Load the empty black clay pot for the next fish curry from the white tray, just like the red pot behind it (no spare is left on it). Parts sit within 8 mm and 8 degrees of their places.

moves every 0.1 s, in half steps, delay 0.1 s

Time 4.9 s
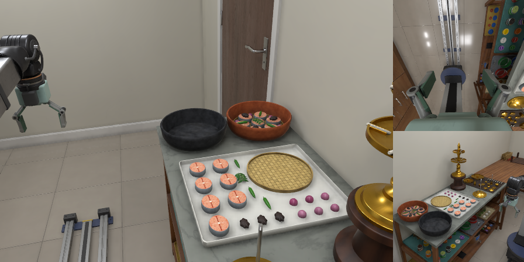C529 R387604453500600500598500522096e388552429

hold
R499500498
R502500495 B502500500
R501500490 B505500500
R503500485 B508500500
R505500479 B509500500
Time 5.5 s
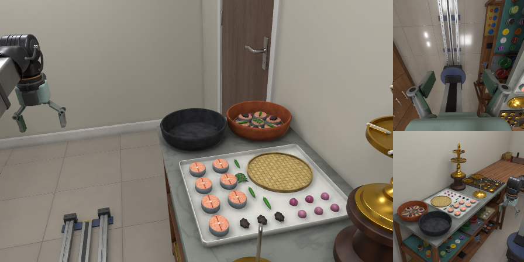C529 R387604454500600500598500522096e388552429

R506500474 B511500500
R506500469 B513500500
R507500467 B514500500
R508500464 B515500500
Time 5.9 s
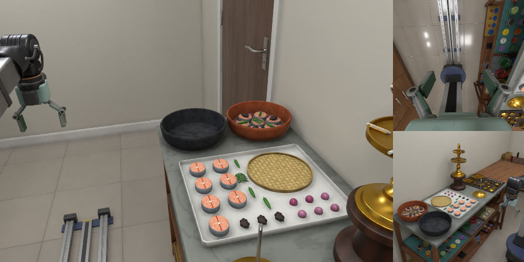C529 R387604454500600500598500522096e388552429

R509500461 B516500500
R510502463 B516500500
R509502461 B516500500
R509500461 B516500500
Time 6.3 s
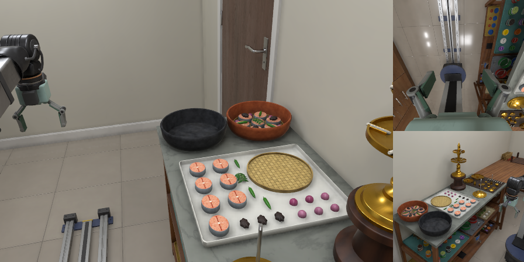C529 R387604454500600500598500522096e388553430

R508500464 B515500500
R507500467 B514500500
R508498468 B513500500
R507500471 B511500500
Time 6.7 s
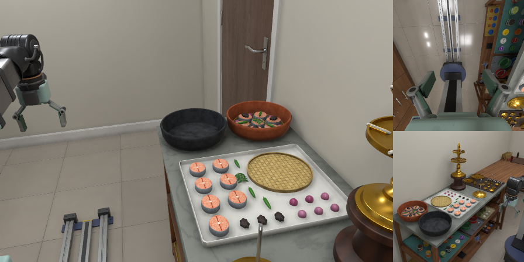C529 R387604454500600500598500522096e387553430

R506500477 B509500500
R503500480 B506500500
R502500487 B504500500
hold
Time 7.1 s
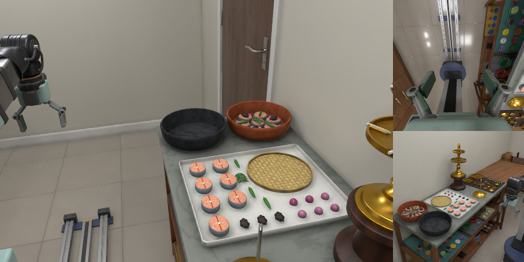C529 R387604454500600500598500522096e387553429

hold
hold
hold
hold
R521504500
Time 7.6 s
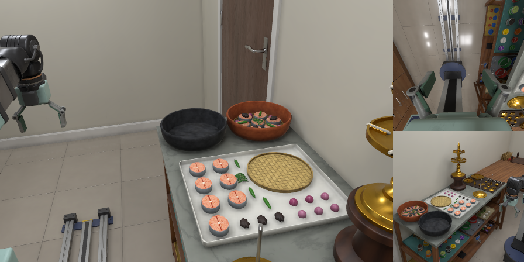C529 R387604453500600500598500522096e387553429

R543510500500498500460
R580520500500496500460
R609528500500494500460
R630532501500492500460
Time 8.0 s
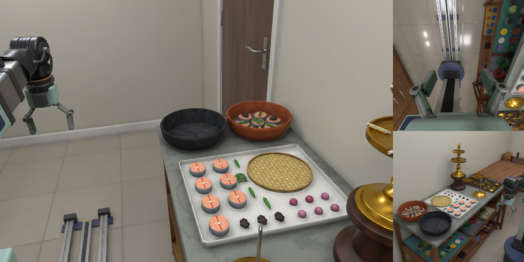C529 R395606453500600500597500523082e392554429

R640536502500492500460
R641536501500490500466
R643536500501488497500
R643534500501486497500
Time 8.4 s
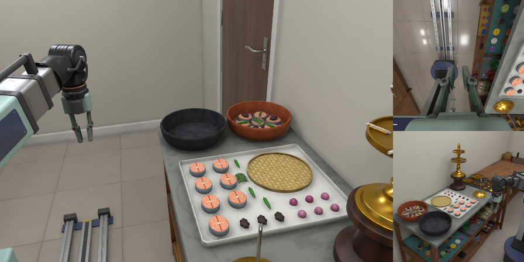C529 R418612454499600500596501528016e410559430

R643534500501486497500
R643534500499486498500
R643536500499488498500
R643536500499488498500
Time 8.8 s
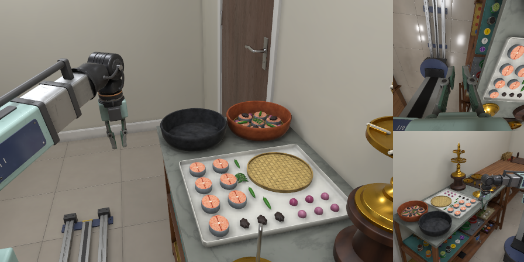C529 R445618454500600500593500536017e435565431

R643536500500488500500
R644534502500486500500
R642534503502486499500
R641536501501486497500
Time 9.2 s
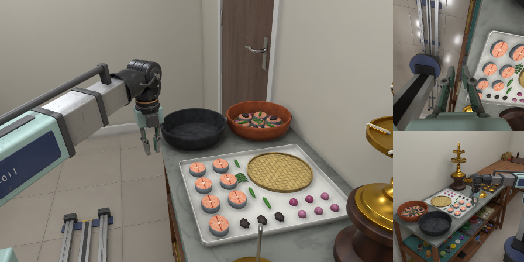C529 R466624454499600500591501542017e451568432

R641536501499488498500
R643536500499488498500
R643536500499486498500
R643534500500486500500
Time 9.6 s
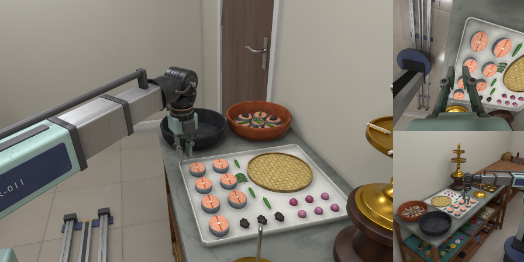C529 R489630454499600500587501549017e472573434

R641534501500486500500
R641536501500488500500
R641534501501490497500
R639534500501492497500
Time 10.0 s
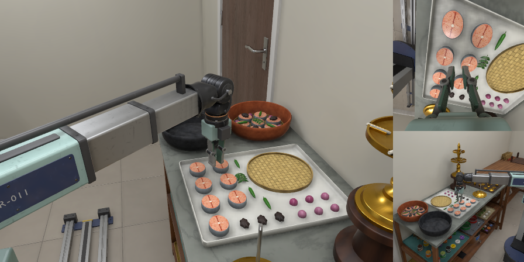C529 R516636454499600500583501556017e499579436

R630532501501492497500
R605526500
R577518499500496500500
R543510500
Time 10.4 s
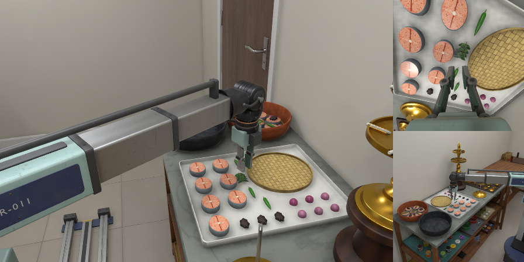C529 R533641454500600500581500559017e513583437

hold
hold
hold
R512512505
R521522509500502500500
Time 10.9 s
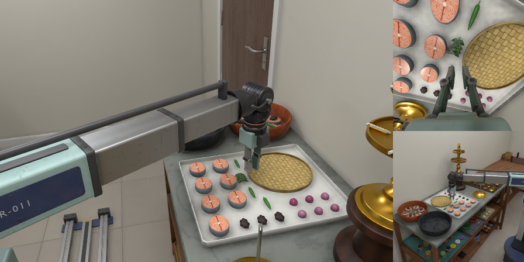C529 R537641454500600500580500559017e519584438

R529530512500504500500
R529530512
R520522507
hold
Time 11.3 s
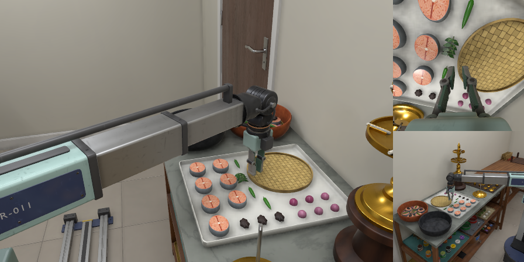C529 R541646456500600500581500558017e523588440

hold
hold
R502518499
R502536499
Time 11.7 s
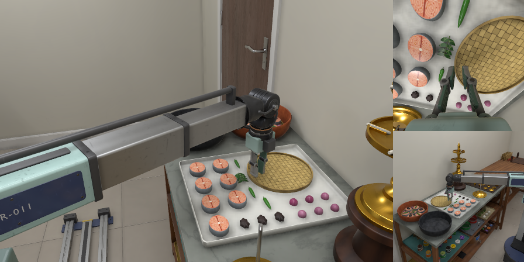C529 R542647456500600500581500558017e524589440

R502544499
R500540500
R500528500
R501522502
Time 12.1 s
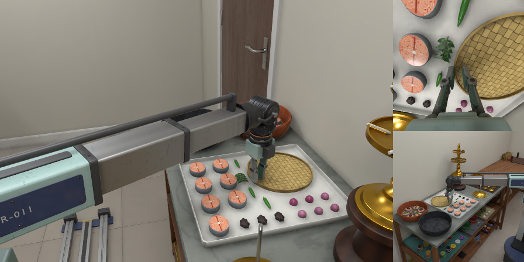C529 R542653456500600500581500558016e524594440

hold
R505520504500500500483
R504518503
hold
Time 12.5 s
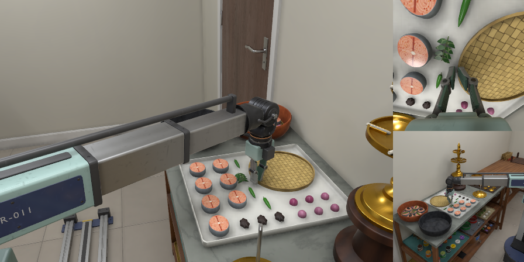C529 R542654456499600500581501558009e524595440

hold
hold
hold
R497504499
R497488499498500501516
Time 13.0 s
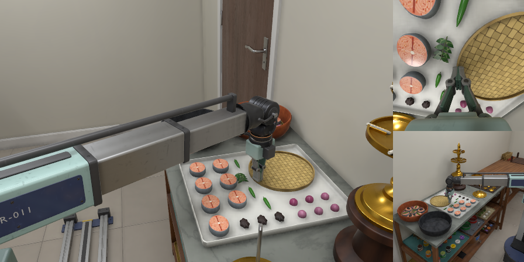C529 R543653456500600500581500558000e524594440

R497474499
R499464498
R500468500
hold
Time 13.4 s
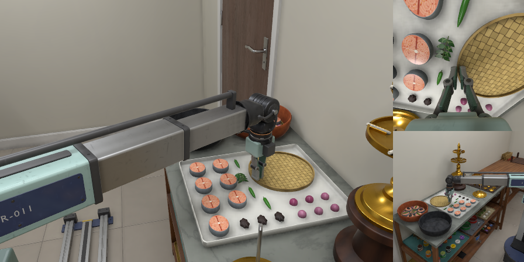C529 R542650456500600500581500558015e524591440

hold
hold
hold
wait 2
R502514495
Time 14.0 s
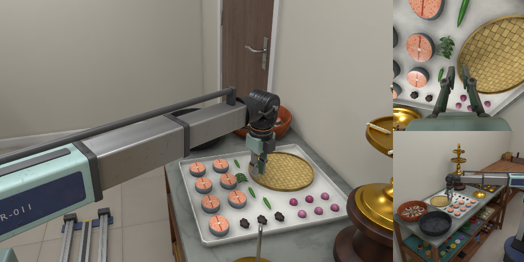C529 R542648456500600500581500558016e524589440

R503526489500502500500
R503532489
R502530495
R502522499
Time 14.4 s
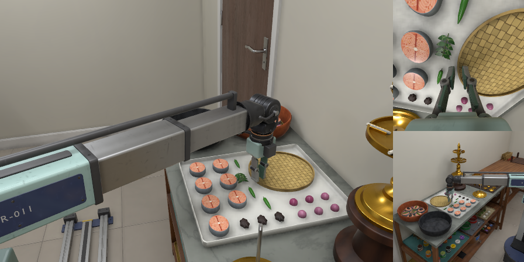C529 R543652455500600500582500557016e524592439

R500514500
R500508500
hold
R500502500502500499484
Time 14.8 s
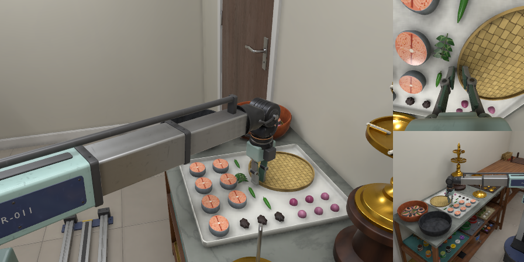C529 R543654455500600500582500557016e524595439

hold
hold
hold
hold
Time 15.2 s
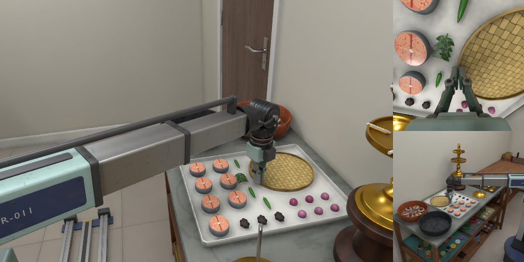C529 R543654455500600500582500557001e524595439

hold
R500480500
R500456500
R496418502
R492394507
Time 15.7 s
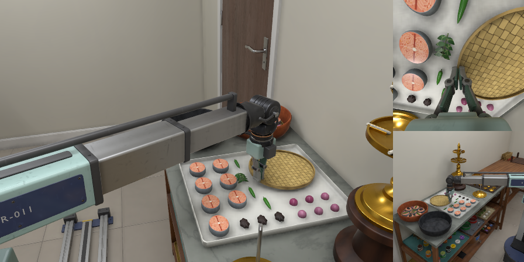C529 R543650455500600500582500557001e524593439

R475394520
R455410538
R427442562
R407470580
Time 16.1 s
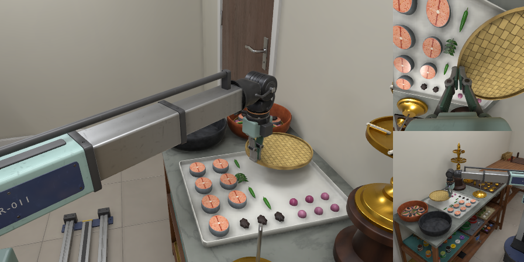C529 R538634459500600500582500557001e521578441

R396488590498500501500
R392498595
R390502596
R389502594
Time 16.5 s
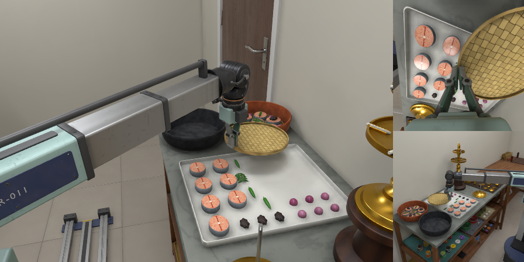C529 R519631476500600499582500557001e503575457

R389502594501498502500
R389502594
R390502596499498503500
R390502596
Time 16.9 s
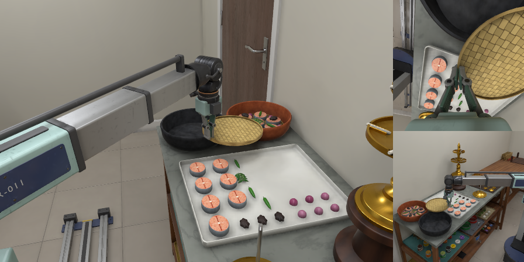C529 R503632489499600499582501558001e491575467

R390502596
R389502594
R392502590
R400500584
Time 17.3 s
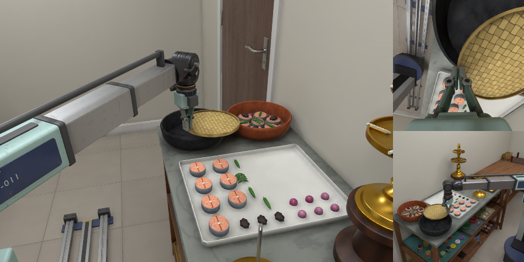C529 R485632505499600498581502558001e476575482

R421500568501500502500
R441500550
R466500530
hold
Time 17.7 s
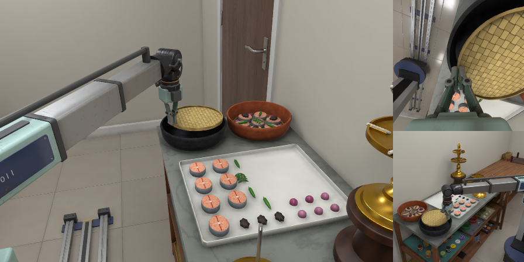C529 R472632516498600499581502558001e463576493

hold
hold
hold
R503526501
R505552502
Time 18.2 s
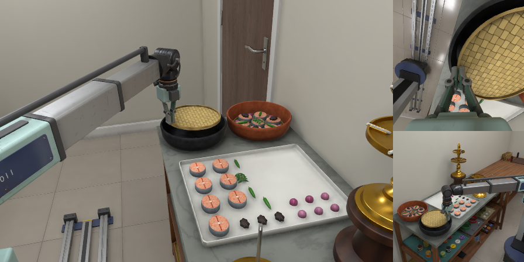C529 R471633517498600499581502558001e462576495

R505576502
R504584503498500501500
R500572500
R500554500
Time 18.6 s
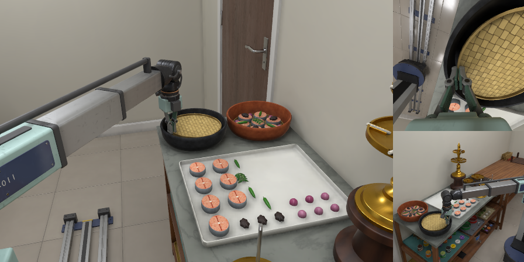C529 R471644517498600498581503558001e463584495

R500534500
R500520500
hold
R500506500500500500510
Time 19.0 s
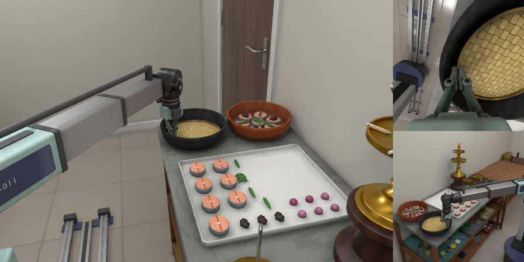C529 R471650517498600498581503558001e463591495

R500502500500500500503
hold
hold
hold
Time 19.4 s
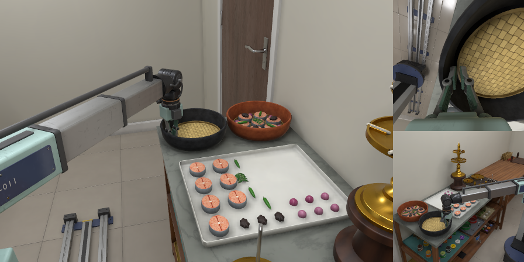C529 R471650517498600498581503558008e463592495

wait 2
R500480500
R500460500
R501434497
R506422494
R526426477500498500500
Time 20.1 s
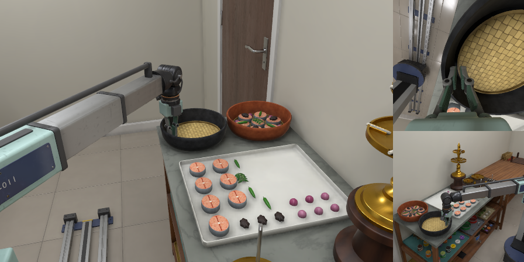C529 R471643517498600498581503558008e463584495

R549442456500494500525
R572464432500492500500
R589482416500488500500
R597494407500484500500
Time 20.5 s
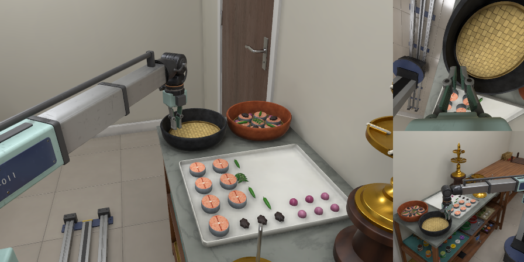C529 R478635511498600498580503560008e468578490

R601498405502480499500
R603502404502478499500
R601504405502476499500
R603508404499476498500
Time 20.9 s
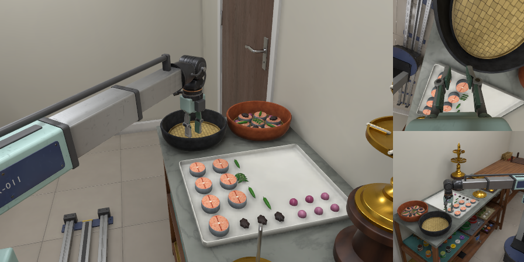C529 R496634494498600499572502569033e486577472

R601512405499476498500
R601516405499478498500
R601518405502478499500
R601520405502476499500
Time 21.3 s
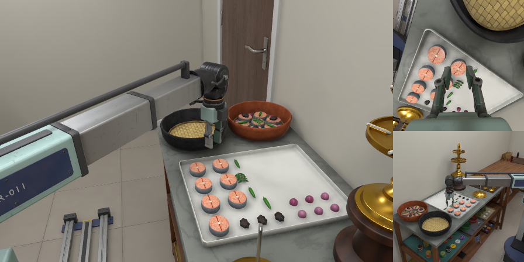C529 R511635480499600499563502577033e496579461

R601520405502476499500
R601520405499476498500
R601518405499478498500
R601518405499476498500
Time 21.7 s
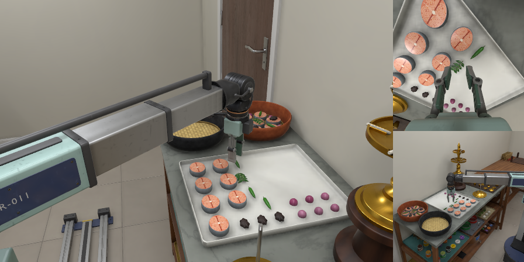C529 R528639464499600500552501585033e511582447

R601518405502476499500
R601520405502476499500
R600520407502478499500
R597518409499482498500
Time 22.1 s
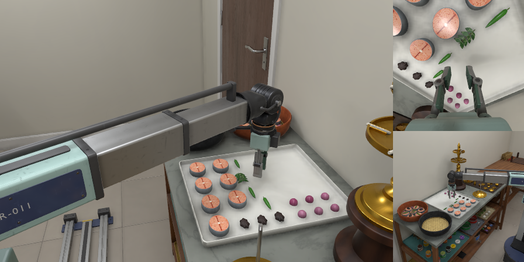C529 R547642447499600500539500592033e529585429

R589518416499486498500
R572514432499490498500
R553510451499492498500
R530504472
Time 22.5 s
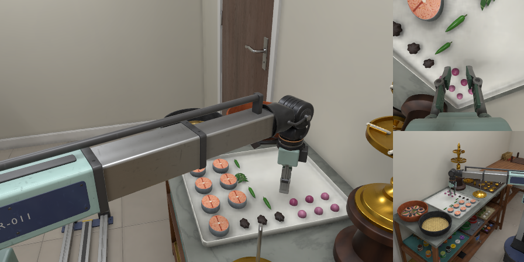C529 R560645434500600500531500595033e539587421

hold
R503500496500500500500
hold
hold
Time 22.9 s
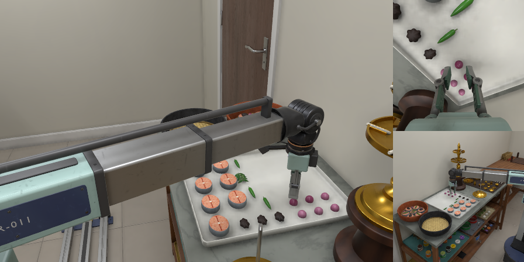C529 R563645431500600500530500596033e542587418

R500522500
R499540503
R499550503
R499544503
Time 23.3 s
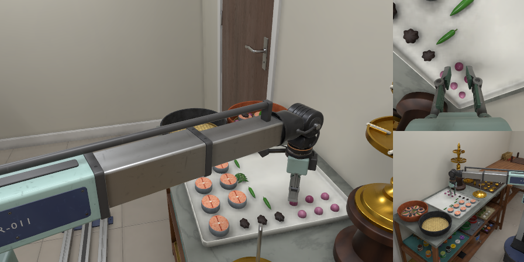C529 R563650431500600500530500595033e542592418

R500532500
R500522500
hold
hold
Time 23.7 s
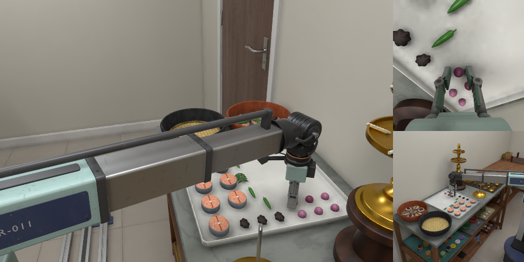C529 R563655431500600500530500595033e542595418

hold
R500500500500500500487
hold
hold
hold
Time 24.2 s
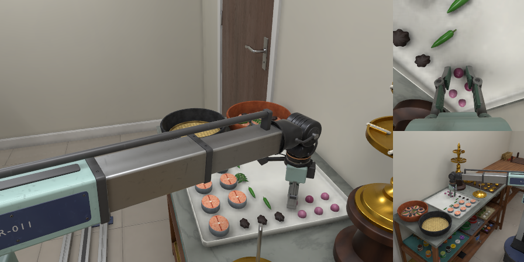C529 R563655431500600500530500595029e542596418

hold
hold
R500500500500500500497
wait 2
R500482500
R499462503
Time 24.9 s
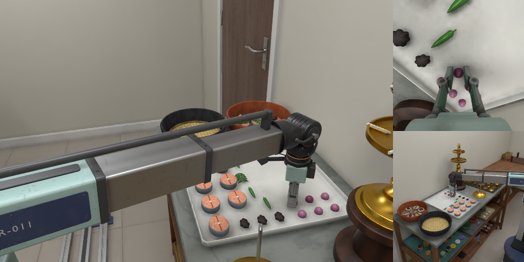C529 R563655431500600500530500595022e542595418

R493442513
R484434529
R467440561
R453454589
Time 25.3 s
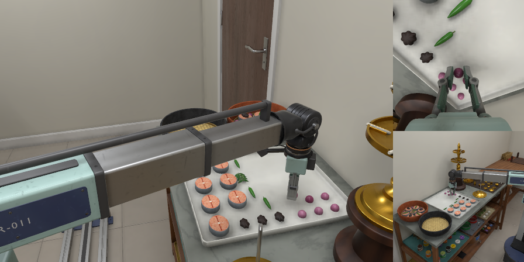C529 R562647433500600500530500595022e541589419

R441468609
R436478617
R435482619
R435484619
